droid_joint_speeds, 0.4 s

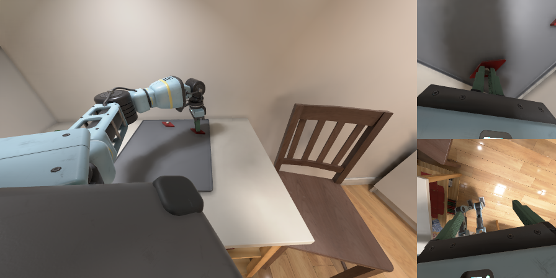R joints 151 58 -76 117 -58 114 -112, 386 -277 276, 0 0 -100, 0 -100 0, 110. L joints 116 79 -81 75 -92 90 -17, 481 624 30, 0 0 -100, 23 97 0, 11. Torso joints 292. Base. Head 57 37. Camera 196 73 426, 43 67 -60, 84 -54 0

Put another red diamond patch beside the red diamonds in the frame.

[0.00, 0.00, 0.00, 0.00, 0.00, 0.00, 0.00, 0.00, 0.06, 0.05, 0.05, 0.05, -0.01, 0.11, 0.00, 1.00, 0.000, 0.000, 0.000, 0.000, 0.00, 0.00]
